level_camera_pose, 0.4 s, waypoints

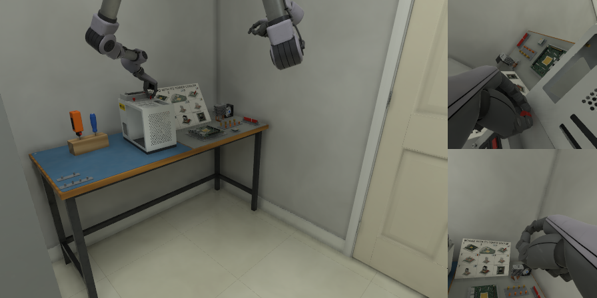R 143 22 1377, -52 79 32, -17 -47 87, 0, tips 33 78 95, 26 110 121, 5 40 64, -11 38 58, -27 36 55. L -419 331 1585, -11 98 14, -81 -1 -58, 5, tips 15 -36 124, 21 -56 125, 5 -56 126, -11 -41 63, -27 -38 58. Base. Camera 1353, 0 38 92, 100 -1 0
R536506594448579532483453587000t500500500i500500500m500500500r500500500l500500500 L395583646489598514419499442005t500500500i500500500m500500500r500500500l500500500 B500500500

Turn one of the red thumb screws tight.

Rl500499501 L395583646488598513405493471000t501484494i499507498m500510495r500499496l500500497
